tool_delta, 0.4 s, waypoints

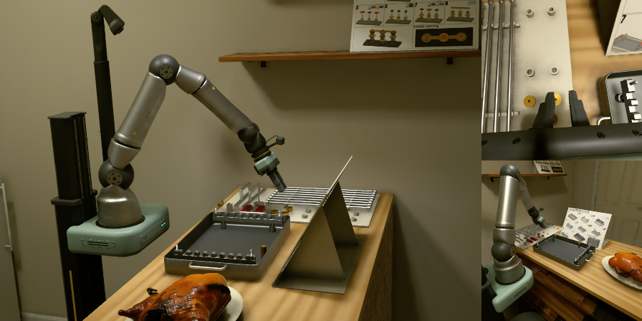R 119 571 2017, 48 86 -15, -30 0 -95, 20. Base. Camera 690, -1 23 97, 100 4 0

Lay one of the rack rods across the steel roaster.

R554378575500489501500 B500500500
